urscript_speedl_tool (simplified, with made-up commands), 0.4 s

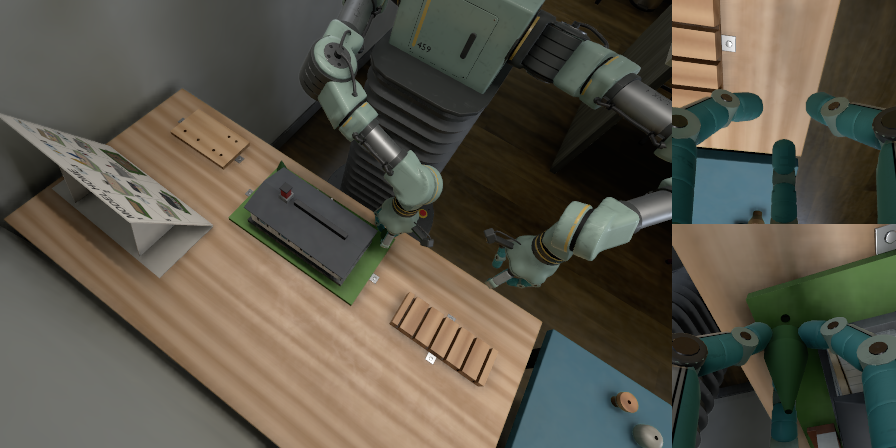R 225 792 368, 0 100 0, -99 0 -15, 22, tips 0 -18 145, 17 10 146, -17 10 146. L 441 680 229, 0 100 0, -6 0 100, 35, tips 0 26 146, 22 -13 146, -22 -13 146. Base. Camera 859, 10 89 44, 99 -11 0

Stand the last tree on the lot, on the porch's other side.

right: speedl(in_tool([0.000, 0.000, 0.008, 0.00, 0.00, 0.00]), a=5)
right: rq_move(217)
right: set_thumb([0.000, 0.000, 0.000])
right: set_index([0.000, 0.000, 0.000])
right: set_middle([0.000, 0.000, 0.000])
left: speedl(in_tool([0.000, 0.000, 0.000, 0.00, 0.00, 0.00]), a=5)
left: rq_move(191)
left: set_thumb([0.000, 0.000, 0.000])
left: set_index([0.000, 0.000, 0.000])
left: set_middle([0.000, 0.000, 0.000])
set_base([0.000, 0.000, 0.000])
